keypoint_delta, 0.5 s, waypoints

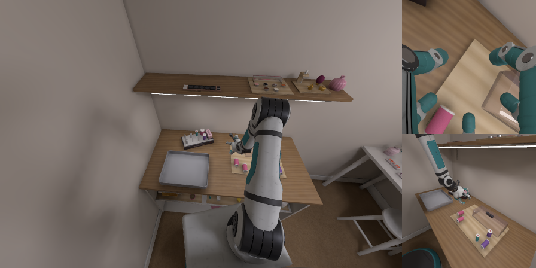R 268 860 677, 1 76 65, 95 20 -25, 87, tips 0 -52 146, 48 -16 147, 30 41 147, -30 41 146, -49 -16 147. Base. Camera 1822, 0 73 68, 100 0 0

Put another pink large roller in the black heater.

R581546431511509500514508479t500500500i500500500m500500500r500500500l500500500
